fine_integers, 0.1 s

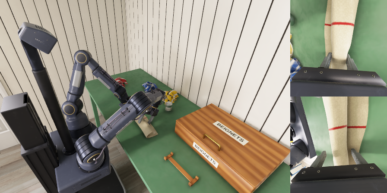R 458 -79 43, -52 0 -85, 85 0 -52, 82. L 450 89 31, 38 1 -92, -92 1 -38, 45. Base. Camera 31 -784 794, 44 71 -55, 85 -53 -1
45787,-7892,4299,-19131,-19096,5379,8236,44981,8891,3097,-19963,20074,-3939,4489,0,0,0

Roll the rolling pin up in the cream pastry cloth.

45950,-7911,4689,-19929,-19920,4123,8523,45164,8941,3182,-20742,20845,-2737,4038,14,1,0
